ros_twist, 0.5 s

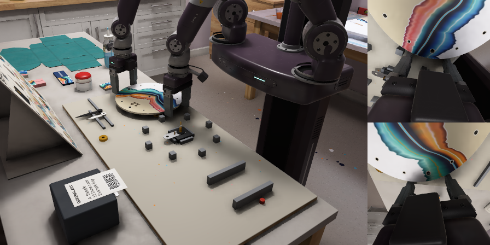R 399 -362 36, 1 0 -100, 95 30 1, 80. L 321 -120 37, 0 0 -100, -95 -30 0, 80. Base. Camera 862 685 562, -50 -70 -51, -83 56 3

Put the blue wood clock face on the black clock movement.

right_twist: {linear: {x: -0.003, y: 0.008, z: 0.006}, angular: {x: 0.00, y: 0.00, z: 0.00}}
right_gripper: {position: 0.080}
left_twist: {linear: {x: 0.003, y: -0.009, z: 0.004}, angular: {x: 0.00, y: 0.00, z: 0.00}}
left_gripper: {position: 0.080}
cmd_vel: {linear: {x: 0.000, y: 0.000}, angular: {z: 0.000}}
